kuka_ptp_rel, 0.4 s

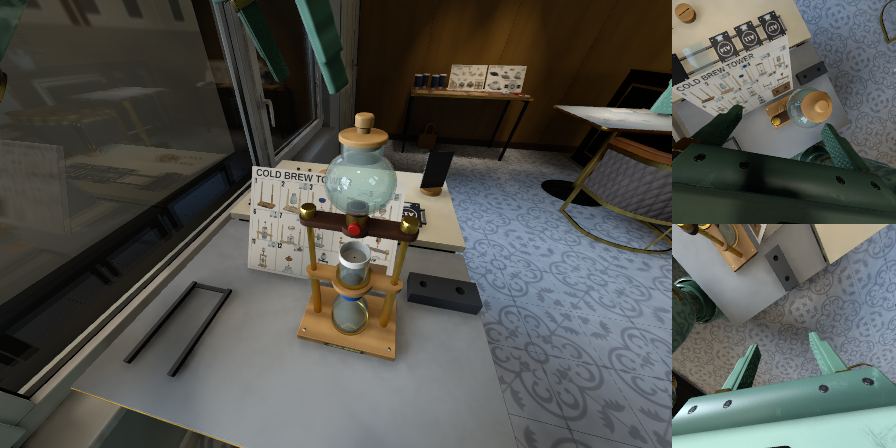R joints 151 23 -121 52 -107 143 74, 569 -254 480, -2 -1 -100, 96 -27 -1, 68. L joints 140 39 -74 95 157 -126 75, 484 151 508, 35 -25 -90, -58 -82 1, 110. Torso joints 211. Base. Head 17 39. Camera 206 26 534, 74 23 -63, 30 -95 0

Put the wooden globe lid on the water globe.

R: PTP_REL {A1 -0.11, A2 0.12, A3 0.11, A4 0.18, A5 0.01, A6 -0.15, A7 0.21}
L: PTP_REL {A1 -3.88, A2 10.85, A3 5.62, A4 1.69, A5 -0.61, A6 -2.95, A7 -6.78}
